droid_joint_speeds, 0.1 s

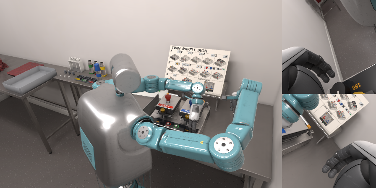R joints 139 70 -109 97 114 -71 -13, 494 -343 291, 0 0 -100, 77 64 0, 34, tips 15 22 125, 23 71 126, 6 71 125. L joints 94 -18 -83 46 119 -85 -79, 409 -170 121, -1 -1 -100, 78 63 -1, 40, tips 15 -19 124, 24 -74 125, 7 -75 125. Torso joints 283. Base. Camera -252 -741 909, 43 72 -54, 82 -56 -9

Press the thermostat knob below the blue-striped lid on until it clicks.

[0.00, -0.01, 0.00, 0.00, 0.00, 0.00, 0.01, 0.64, 0.000, 0.000, 0.000, 0.000, 0.000, 0.000, 0.000, 0.000, 0.000, -0.10, 0.05, -0.03, 0.05, -0.06, 0.05, -0.08, 0.59, 0.000, 0.000, 0.000, 0.000, 0.000, 0.000, 0.000, 0.000, 0.000, 0.000, 0.000, 0.000, 0.00]
